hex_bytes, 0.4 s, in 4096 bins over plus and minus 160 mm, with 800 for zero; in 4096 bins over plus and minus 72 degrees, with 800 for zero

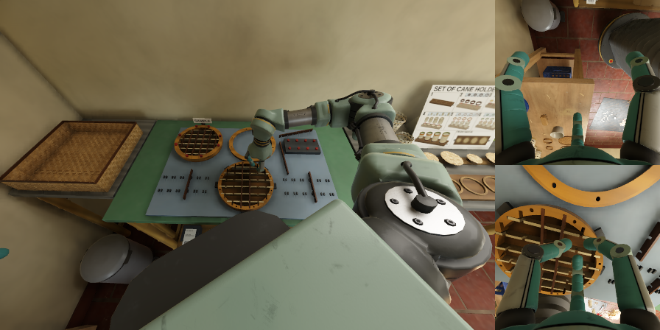R 45 576 438, -5 100 5, 96 6 -29, 23, tips 0 -19 147, 17 9 146, -17 10 147. L -515 328 10, 0 100 0, 86 0 51, 142, tips 0 82 147, 71 -41 147, -71 -41 147. Base. Head -30 53. Camera 645, 0 80 60, 100 0 0

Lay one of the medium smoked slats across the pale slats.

D239FA81C7FB837A16D828008008008008008008008008008008057FE800800800000800800800800800800800800800800800800800800
